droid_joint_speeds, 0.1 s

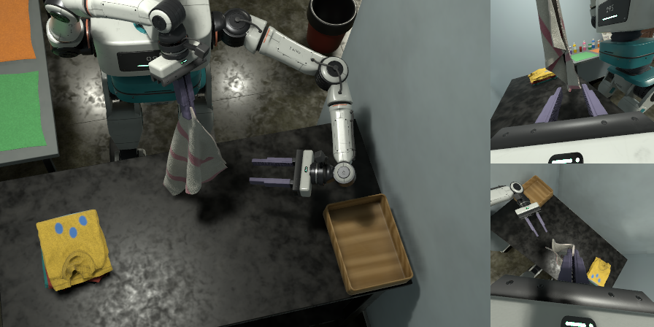R joints 161 -6 -117 56 -32 89 16, 420 70 543, 42 13 -90, 58 -80 16, 3. L joints 77 62 -90 67 162 -96 -105, 438 261 198, -25 -93 -26, -97 26 0, 50. Torso joints 284. Base. Camera 1182 7 1882, -41 12 -90, 13 99 7

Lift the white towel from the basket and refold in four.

[0.00, 0.00, 0.00, 0.00, 0.00, 0.00, 0.00, 1.00, 0.00, 0.00, 0.00, 0.00, 0.00, 0.00, 0.00, 0.61, 0.000, 0.000, 0.000, 0.00]
